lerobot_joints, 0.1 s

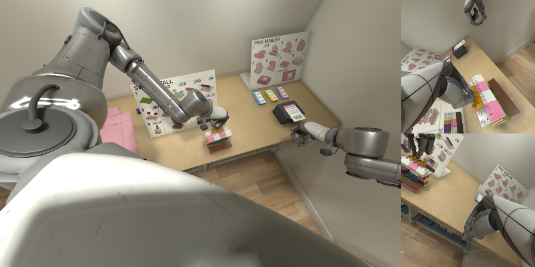R joints 73 77 -114 123 13 -23 75, 532 -253 163, 0 0 -100, 78 63 0, 0, tips 19 46 122, 19 59 123, 7 47 73, -11 45 66. L joints 73 56 -116 129 4 -41 87, 476 93 137, 0 0 -100, -70 72 0, 0, tips 17 -40 134, 18 -55 135, 7 -47 80, -11 -43 71. Torso joints 820. Base. Head 24 61. Camera 115 26 721, 44 20 -88, 41 -91 0
{"right_j1.pos": 72.6, "right_j2.pos": 77.1, "right_j3.pos": -114.1, "right_j4.pos": 123.5, "right_j5.pos": 13.4, "right_j6.pos": -22.8, "right_j7.pos": 74.6, "right_grip.pos": 0, "right_thumb_x.pos": 18.9, "right_thumb_y.pos": 45.8, "right_thumb_z.pos": 121.9, "right_index_x.pos": 19.5, "right_index_y.pos": 58.9, "right_index_z.pos": 122.8, "right_middle_x.pos": 7.3, "right_middle_y.pos": 47.4, "right_middle_z.pos": 73.3, "right_ring_x.pos": -10.6, "right_ring_y.pos": 44.6, "right_ring_z.pos": 65.8, "left_j1.pos": 73.3, "left_j2.pos": 56.5, "left_j3.pos": -116.0, "left_j4.pos": 128.8, "left_j5.pos": 4.5, "left_j6.pos": -41.4, "left_j7.pos": 87.0, "left_grip.pos": 0, "left_thumb_x.pos": 16.8, "left_thumb_y.pos": -39.8, "left_thumb_z.pos": 134.3, "left_index_x.pos": 18.4, "left_index_y.pos": -54.9, "left_index_z.pos": 135.1, "left_middle_x.pos": 7.0, "left_middle_y.pos": -47.4, "left_middle_z.pos": 79.8, "left_ring_x.pos": -10.7, "left_ring_y.pos": -43.2, "left_ring_z.pos": 70.9, "t1.pos": 820.5, "forward.pos": 0.0, "left.pos": 0.0, "turn_left.pos": 0.0, "pan.pos": 23.9, "tilt.pos": 61.1}

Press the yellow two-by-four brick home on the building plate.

{"right_j1.pos": 72.6, "right_j2.pos": 77.1, "right_j3.pos": -114.1, "right_j4.pos": 123.5, "right_j5.pos": 13.4, "right_j6.pos": -22.8, "right_j7.pos": 74.6, "right_grip.pos": 0, "right_thumb_x.pos": 18.9, "right_thumb_y.pos": 48.6, "right_thumb_z.pos": 121.0, "right_index_x.pos": 20.3, "right_index_y.pos": 57.9, "right_index_z.pos": 122.7, "right_middle_x.pos": 7.3, "right_middle_y.pos": 47.4, "right_middle_z.pos": 73.2, "right_ring_x.pos": -10.6, "right_ring_y.pos": 44.6, "right_ring_z.pos": 66.4, "left_j1.pos": 73.0, "left_j2.pos": 56.4, "left_j3.pos": -115.9, "left_j4.pos": 128.6, "left_j5.pos": 4.3, "left_j6.pos": -41.4, "left_j7.pos": 87.0, "left_grip.pos": 0, "left_thumb_x.pos": 17.8, "left_thumb_y.pos": -44.8, "left_thumb_z.pos": 134.3, "left_index_x.pos": 18.4, "left_index_y.pos": -54.7, "left_index_z.pos": 135.1, "left_middle_x.pos": 7.0, "left_middle_y.pos": -47.5, "left_middle_z.pos": 79.9, "left_ring_x.pos": -10.8, "left_ring_y.pos": -43.1, "left_ring_z.pos": 70.9, "t1.pos": 820.4, "forward.pos": -0.1, "left.pos": 0.1, "turn_left.pos": 0.0, "pan.pos": 23.9, "tilt.pos": 61.1}
